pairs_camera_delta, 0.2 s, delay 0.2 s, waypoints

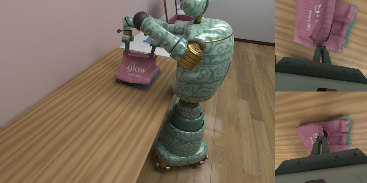R -80 -323 1278, -5 84 53, 37 -48 80, 7. L 106 -278 1222, -24 78 58, 37 -48 80, 6. Base. Camera 725, 2 -80 -61

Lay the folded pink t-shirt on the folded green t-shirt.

R: position x=+6 y=+2 z=+20 rotation rx=-10.2 ry=-4.9 rz=+1.6 grip=-1 | L: position x=+6 y=+4 z=+19 rotation rx=-10.1 ry=-0.2 rz=+4.6 grip=+1 | base forward=+0 left=-1 turn_left=+0.0
